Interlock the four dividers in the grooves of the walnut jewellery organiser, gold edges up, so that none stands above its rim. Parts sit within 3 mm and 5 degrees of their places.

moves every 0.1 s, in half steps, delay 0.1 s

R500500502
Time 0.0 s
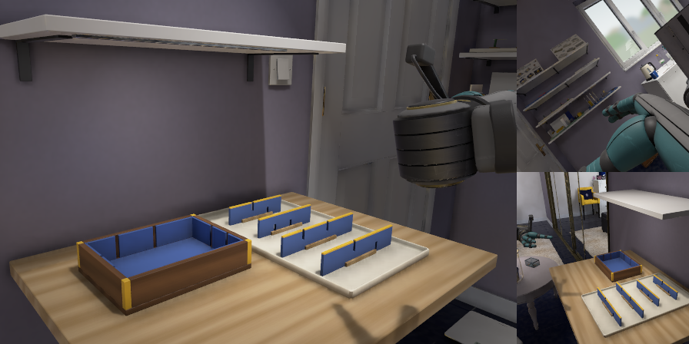C514 R570508391503502600599487497081t513490603i518589604m503590605e613502313

B502499495
B508496484
B516492468
B523488451
B529484438
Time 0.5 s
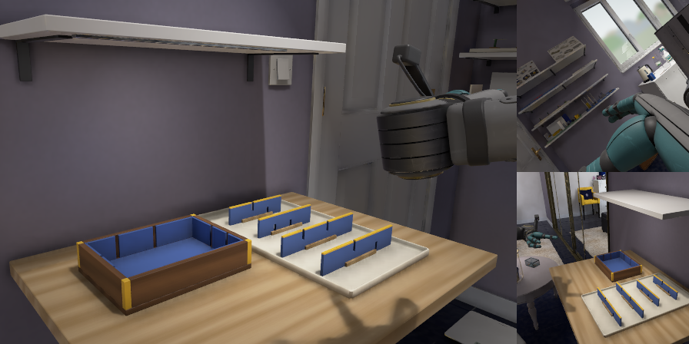C514 R570508399509502600599487491081t513490603i518589604m503590605e610502317

B533481429
B535480424
B535480424
B533481428
B529483437
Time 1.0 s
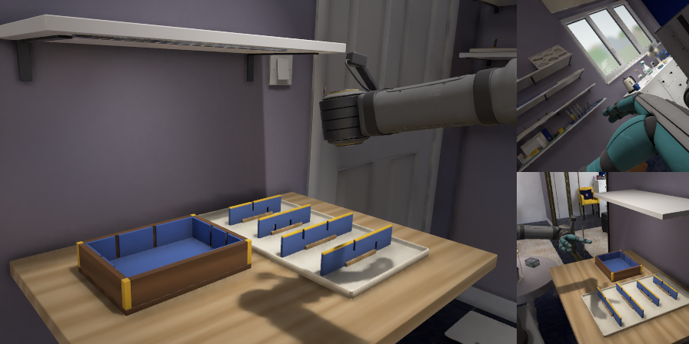C514 R573508433533502594594487468081t513490603i518589604m503590605e593502344

B523487449
B516491465
B509496482
hold
hold
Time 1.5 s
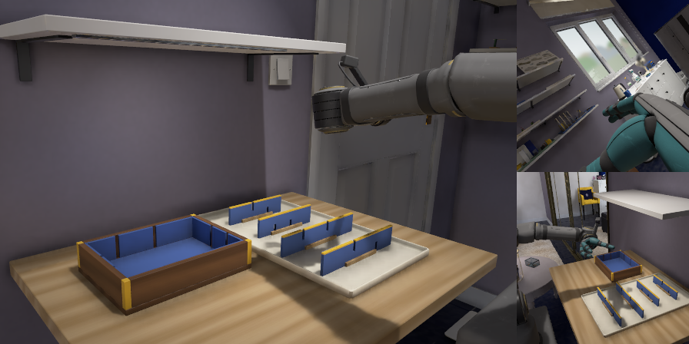C514 R578508452545502589589487455081t513490603i518589604m503590605e585502363

hold
hold
R499502516496496498500t500501501i500499501m500498500
R494504532492488496500t500507501i500493501m500493500
R483512565484476491500t500511501i500488501m500488500
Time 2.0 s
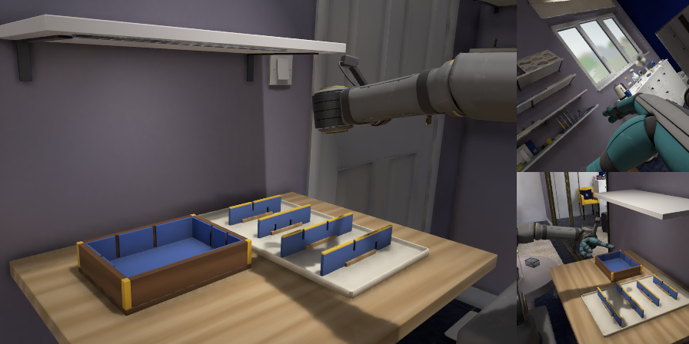C514 R578508451545502589589487456081t513490603i518589604m503589605e585502363

R472520593477462487500t500514501i500489500m500488500
R460530620467450480500t500513500i500494499m500488500
R450538635461440476500t500512500i500493499m500488500
R442548635457436472500t500512500i500489500m500488500
R436556625457432470500t500513500i500489500m500488500
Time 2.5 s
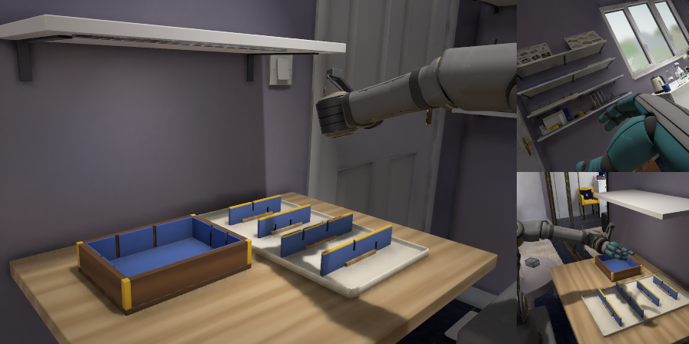C514 R569514474516519597594469491051t513509605i518573606m503571605e584498369

R433562611456432468500t500511500i500489500m500489500
R430568595456430466500t500503500i500495500m500495500
R432574579456430466500t500503500i500494500m500496500
R431580563456428466500t500503499i500496499
R434584547458426468500t501514496i500490497m500494498
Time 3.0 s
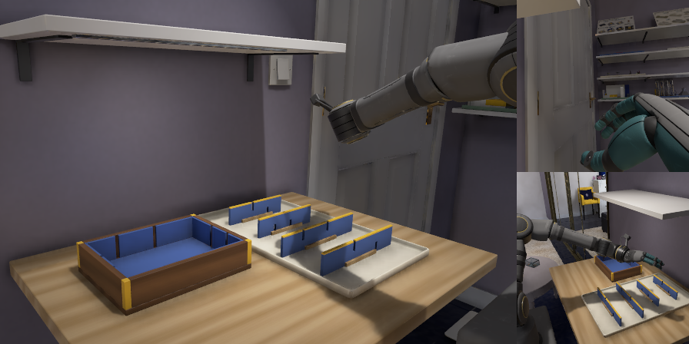C514 R554529496478550584575453547028t513519605i518560606m503559605e584494380

R440584533461428470500t500502500i500498500m500499500
R449576514465432474500t501510498i500493499m500496499
R458564502467438478500t499494502i500503502m500502501e484512511
R467558490469442479500e449556480
R469554475467438480500i500504501
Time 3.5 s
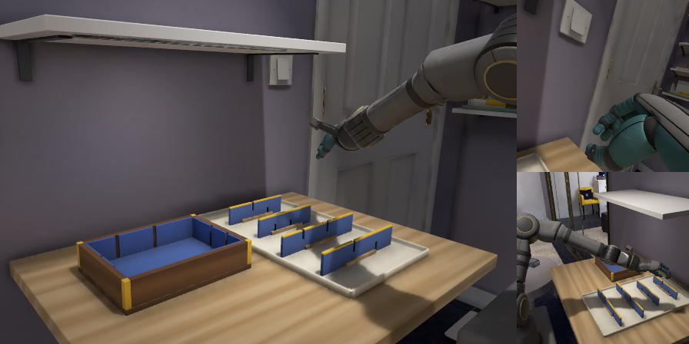C514 R541547500457575550531460586016t513526604i518554605m503556605e583494386

R468550459467430480500i500502500
R473546445465422484500
R483548435465418490500
R492550420464418494500
R500550414466422498500
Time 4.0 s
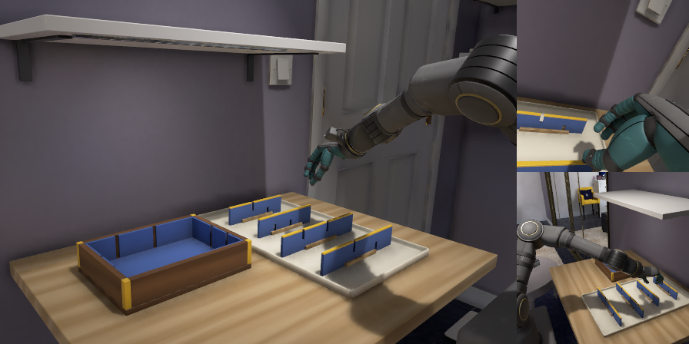C514 R535559488453588505477483596024t512521605i518557605m503557605e577501387

R508546414468428502500
R512540421474438505500
R513530439480454507500
R510518459486470507500
R505508480492484504500
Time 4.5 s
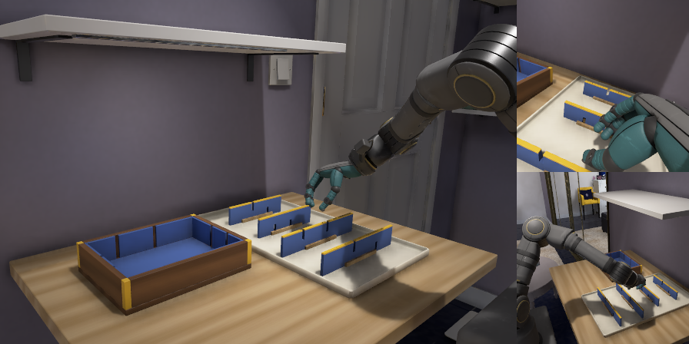C514 R537568470459585467436499577024t512521605i518557605m503557605e580497396

hold
R500500500498498500500
R500500502
hold
R502504500
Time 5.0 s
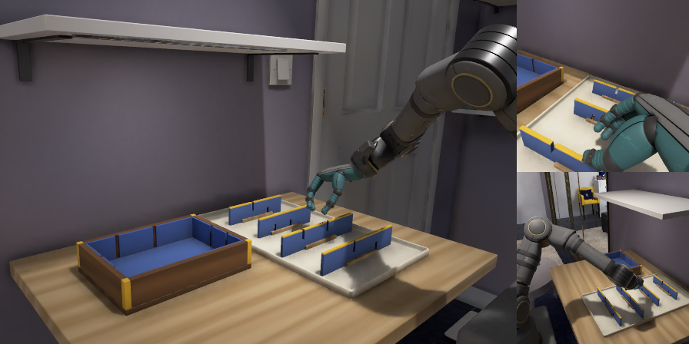C514 R537568468459583463432500574024t512521605i518557605m503557605e580497398

R506512496
R508520494
R508528494
R506532494
R504536498
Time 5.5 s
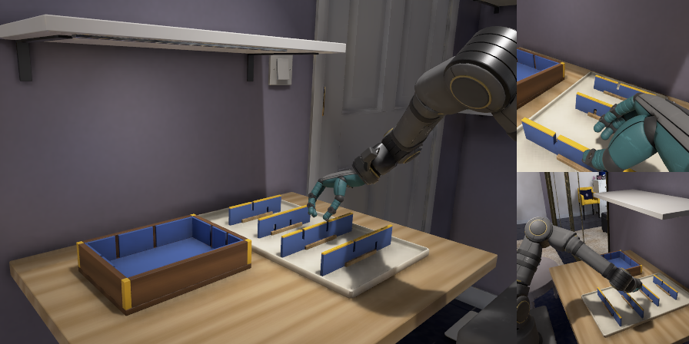C514 R538572467459583463432500574024t512521605i518557605m503557605e580497398

R502536498
R502532502
R502526500
hold
hold
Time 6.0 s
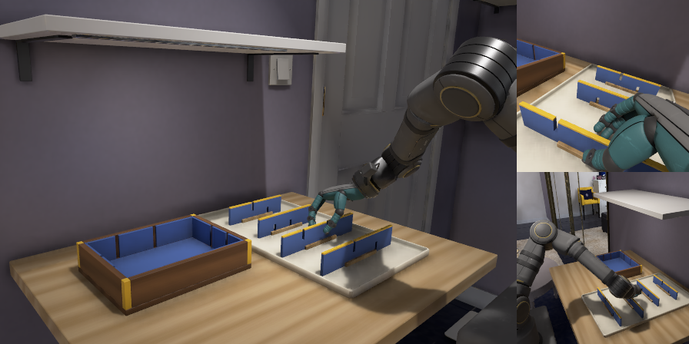C514 R539579467459583463432500574024t512521605i518557605m503557605e577500400

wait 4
R500498504
hold
hold
hold
Rt501503500i500498500m500498500
Rt501511500i500492500m500491501
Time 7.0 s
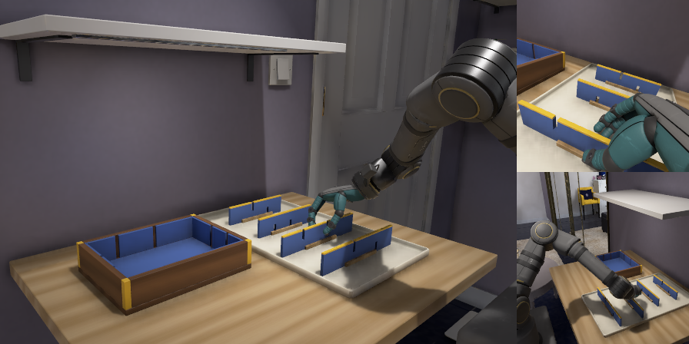C514 R538579467459583463432500574024t512521605i518557605m503557605e577501400

hold
Ri500492500m500490500
Ri500494500m500494499
hold
Rm500497498
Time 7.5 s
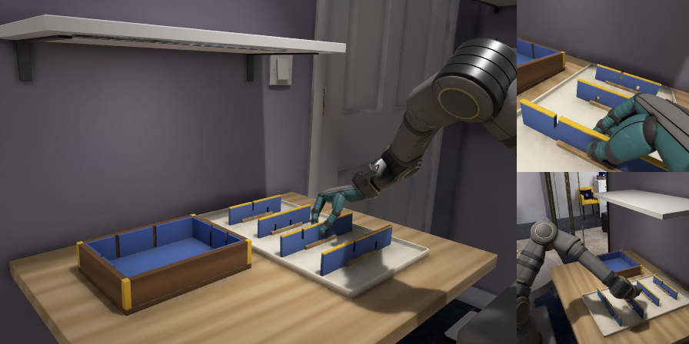C514 R539579467459583463432500574004t513531605i518548606m503547606e577501400

Rt500503499i500497499m500496498
Rt500504498i500496498m500495497
Rt500505497i500495498
Rt500507497
Rt500509497m501496498
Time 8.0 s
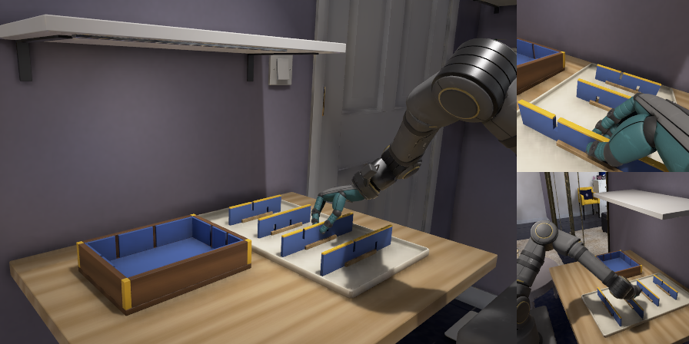C514 R538579467459583463432500574003t513530604i518545605m503545605e577501400

hold
R502496500
R502484500
R502466500
R500444502
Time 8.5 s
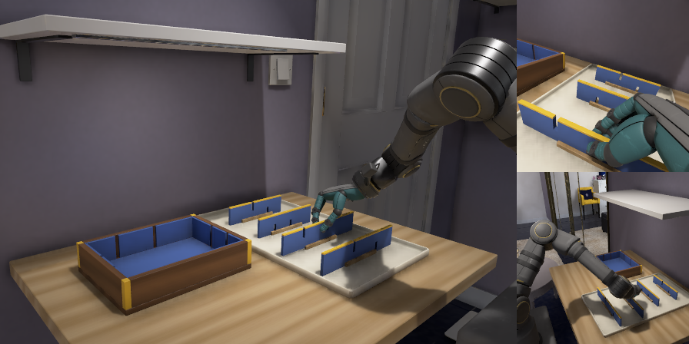C514 R539578467459583463432500574002t513531604i518545605m504545605e577500400

R500430502
R500446502
R502470500
hold
R500498502
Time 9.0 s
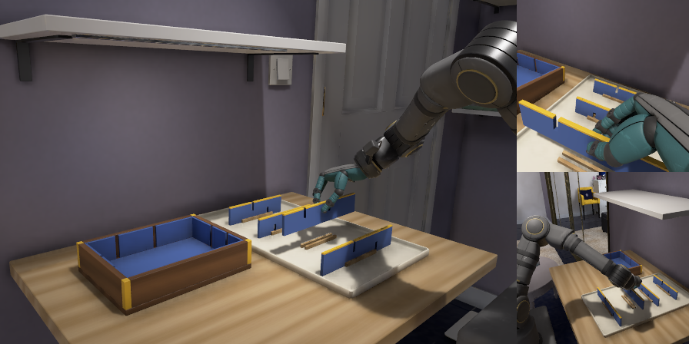C514 R539568467459583463432500574002t513531604i518545605m504545605e581496397

R500500502
R498498502
R486488499
R468474494
R435460483
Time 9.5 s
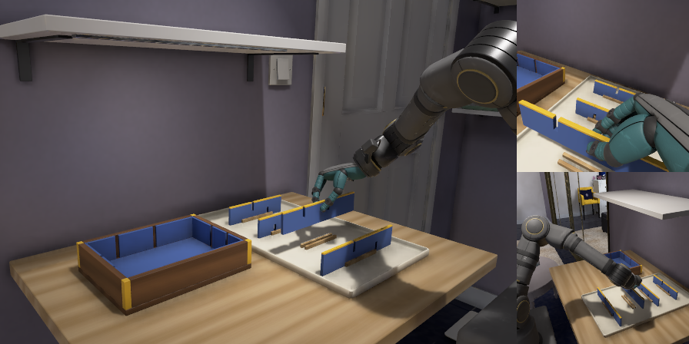C514 R538567467459583463432500574002t513531604i518545605m504545605e581495396

R409456474
R386466463502500500500
R376482456
R373494446502500502500
R373498438
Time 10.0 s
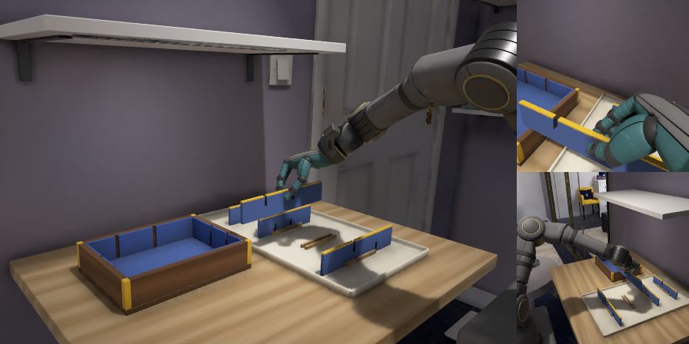C514 R516560460460584463432500573002t513531604i518545605m504545605e580497390

R375500430502500502500
R374500424502500502500
R378504416
R380508410
R389514407502500502500
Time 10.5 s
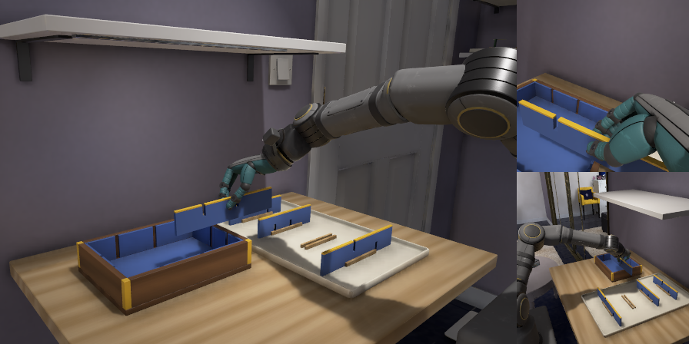C514 R489560444460584464432499573002t513531604i518545605m504545605e574504383

R402518411
R429518431
R454514454
R479508481
hold
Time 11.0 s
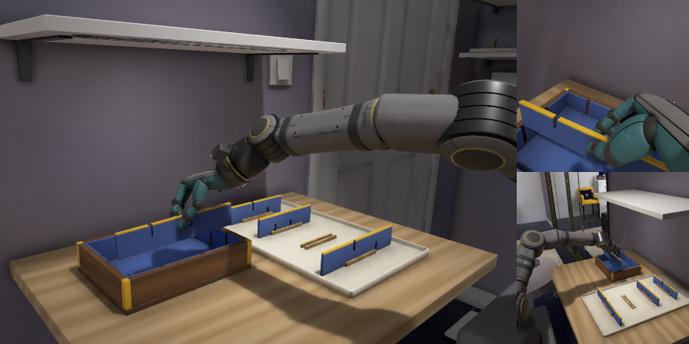C514 R471564428459584465432498573002t513531604i518545605m504545605e570513378

R500500500500500502500
R502500502
hold
hold
hold
hold
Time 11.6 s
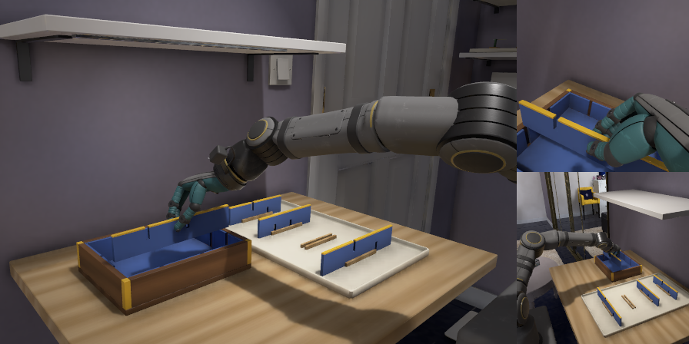C514 R470564427459584465432497573002t513531604i518545605m504545605e570514378

R502502500
R502506500502500500500
R502510498
R500510500
R500508500502500500500
R500506500
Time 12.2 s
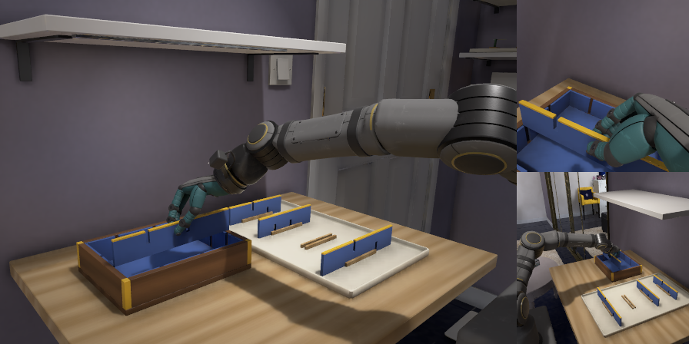C514 R471566427459584466432497573002t513531604i518545605m504545605e570514377

R500504500500500500500
R502504500498500502500
R502504502496500504500
R504506504496500504500
hold
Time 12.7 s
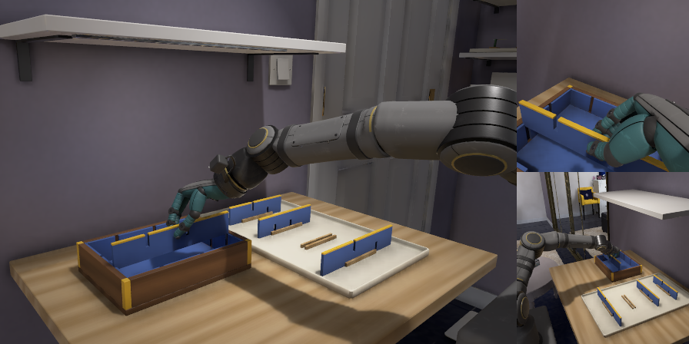C514 R470567427458584465432496573002t513531604i518545605m504545605e570515377

R502502504498500502500
hold
hold
hold
R500510500
R500524500
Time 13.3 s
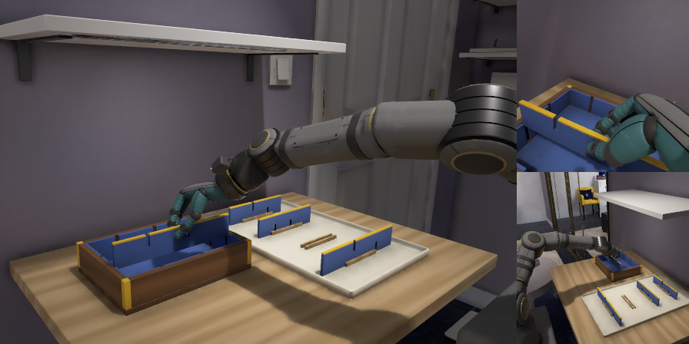C514 R471568427457583464432496573002t513531604i518545605m504545605e570514378

R500538502
R502542502
R500542500
R502538500t499502500i499500500m499501501
R502526502t499503501m498502502
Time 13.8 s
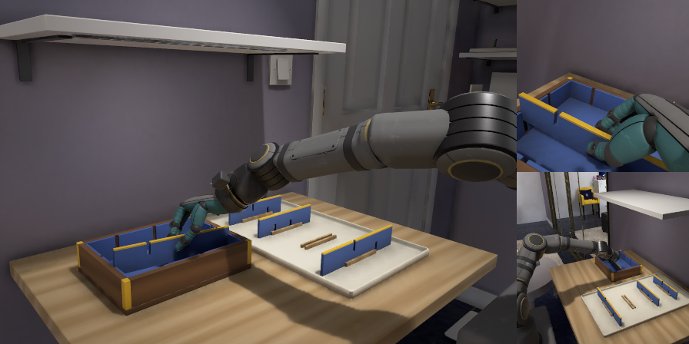C514 R471575427456583464432496573002t513531604i518546605m504545605e568517378

R502514502t499504501i498500500
Rt500506500m498501501
Rt500507499i500498500m500499500
Rt500508497i501497500m501499499
Rt499501499i501499500
